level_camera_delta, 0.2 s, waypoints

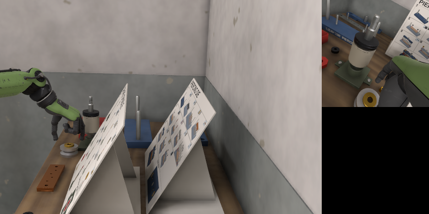R -283 456 1339, -2 99 15, 99 0 11, 46, tips 15 5 125, 15 88 126, 6 44 74, -10 40 66. Base. Camera 518, 1 25 97, 100 -3 0

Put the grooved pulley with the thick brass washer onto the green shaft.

R501507500500498500501t500500500i500500500m500500500r500500500 B500500500
